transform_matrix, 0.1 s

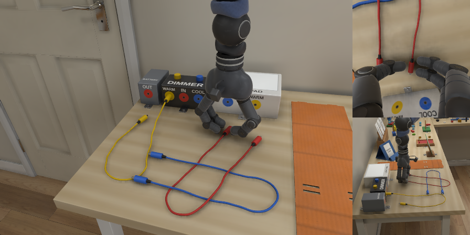R 804 -93 772, -1 0 -100, 7 100 0, 22, tips 0 -23 159, 15 21 160, -15 21 160. Camera 269 -295 1191, 70 46 -55, 51 -86 -7
matrix: -0.998 0.067 -0.008 0.804 0.067 0.998 -0.004 -0.093 0.008 -0.005 -1.000 0.772; gripper: 0.022; thumb: 0.000 -0.023 0.159; index: 0.015 0.021 0.160; middle: -0.015 0.021 0.160

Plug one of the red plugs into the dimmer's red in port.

matrix: -0.998 0.067 -0.007 0.803 0.067 0.998 -0.003 -0.094 0.007 -0.003 -1.000 0.762
